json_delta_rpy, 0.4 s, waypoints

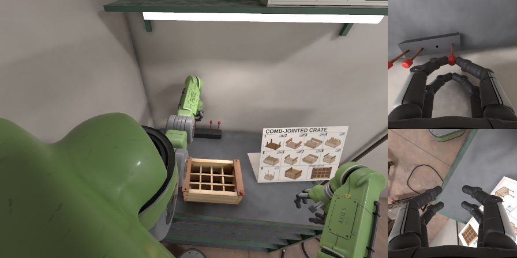R 545 -75 166, 0 0 -100, 23 97 0, 38, tips 18 -27 147, 18 27 147, -18 26 147, -18 -26 146. L 571 614 161, 13 7 -99, -57 82 -2, 9, tips 18 11 146, 18 -14 146, -18 -5 145, -18 5 145. Base. Head 50 46. Camera 87 64 809, 45 53 -72, 76 -65 0

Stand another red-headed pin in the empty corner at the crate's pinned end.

{"right": {"position": {"x": -0.1, "y": -0.1, "z": 0.0}, "rotation": {"roll": 0.1, "pitch": 0.0, "yaw": 0.0}, "thumb": {"thumb_x": 0.0, "thumb_y": 0.5, "thumb_z": -0.1}, "index": {"index_x": 0.0, "index_y": 0.3, "index_z": -0.1}, "middle": {"middle_x": 0.0, "middle_y": 0.1, "middle_z": -0.1}, "ring": {"ring_x": 0.0, "ring_y": 0.4, "ring_z": -0.1}}, "left": {"position": {"x": -2.5, "y": -23.8, "z": 65.7}, "rotation": {"roll": 0.1, "pitch": 0.2, "yaw": -1.5}, "grip": 0.00, "thumb": {"thumb_x": 0.0, "thumb_y": -17.5, "thumb_z": -8.6}, "index": {"index_x": 0.0, "index_y": 25.7, "index_z": -12.7}, "middle": {"middle_x": 0.0, "middle_y": 21.8, "middle_z": -12.8}, "ring": {"ring_x": 0.0, "ring_y": -22.8, "ring_z": -13.5}}, "head": {"pan": -0.1, "tilt": 0.0}}
